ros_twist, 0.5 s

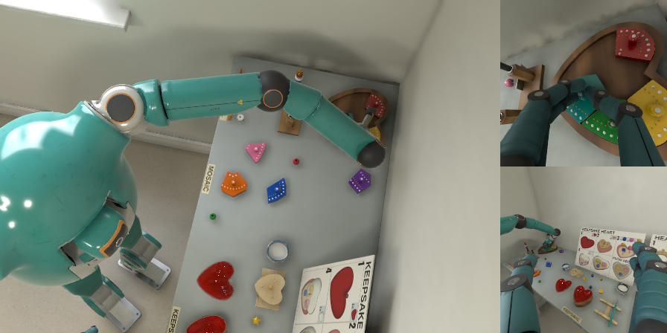R 365 -201 378, 50 86 -7, 86 -51 -1, 126, tips 0 -75 146, 12 74 147, -12 74 147. L 387 665 49, -50 51 -70, 86 32 -39, 2, tips 0 10 145, 12 -6 145, -12 -13 147. Base. Camera 601 -98 1592, -21 30 -93, 79 61 2

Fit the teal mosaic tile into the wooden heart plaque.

right_twist: {linear: {x: 0.000, y: 0.000, z: 0.000}, angular: {x: 0.00, y: 0.00, z: 0.00}}
right_gripper: {position: 0.126}
right_thumb: {thumb_x: 0.000, thumb_y: 0.000, thumb_z: 0.000}
right_index: {index_x: 0.000, index_y: 0.000, index_z: 0.000}
right_middle: {middle_x: 0.000, middle_y: 0.000, middle_z: 0.000}
left_twist: {linear: {x: 0.002, y: -0.005, z: -0.018}, angular: {x: 0.00, y: 0.00, z: 0.00}}
left_gripper: {position: 0.000}
left_thumb: {thumb_x: 0.000, thumb_y: 0.000, thumb_z: 0.000}
left_index: {index_x: 0.000, index_y: 0.000, index_z: 0.000}
left_middle: {middle_x: 0.000, middle_y: 0.000, middle_z: 0.000}
cmd_vel: {linear: {x: 0.000, y: 0.000}, angular: {z: 0.000}}
